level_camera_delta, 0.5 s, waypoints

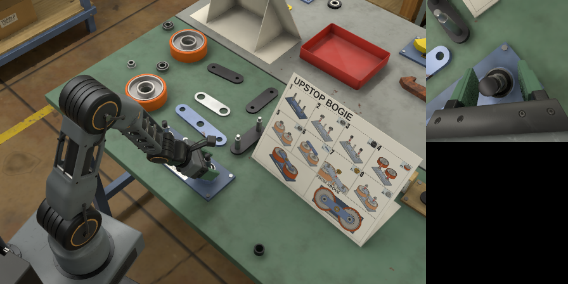R -15 1164 858, 68 70 20, 28 0 -96, 61. Base. Camera 1229, 0 78 63, 100 0 0

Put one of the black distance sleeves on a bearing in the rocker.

R478426492500501500491 B500500500
